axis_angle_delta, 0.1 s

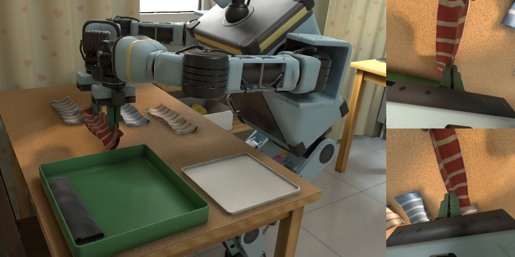R 543 -141 68, 5 1 -100, 100 4 5, 3. L 534 -9 67, 5 1 -100, -100 -5 -5, 4. Base. Camera 833 968 506, -46 -80 -40, -88 48 5

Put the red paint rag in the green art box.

right position: 0.5 0.8 1.5; rotation: -0.96 0.26 0.07 0.2; gripper: 0.4
left position: 0.5 0.9 1.5; rotation: 0.85 0.51 -0.15 0.2; gripper: 0.5
base: 0.0 0.0 0.0
